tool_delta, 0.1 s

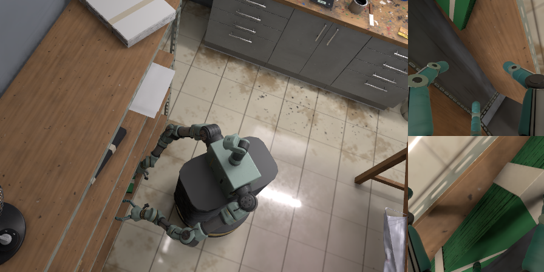R -157 2424 834, -50 86 -3, -86 -50 -3, 142, tips 0 -109 127, 95 61 126, -99 60 124. L -176 2187 488, -79 58 20, 54 81 -23, 111, tips 0 63 147, 55 -32 147, -55 -32 146. Camera 2428, 13 89 43, 99 -15 0

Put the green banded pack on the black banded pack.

R535486503504497503500t500500500i499494503m506492507 L500500500500500500499t500500500i500500500m500500500
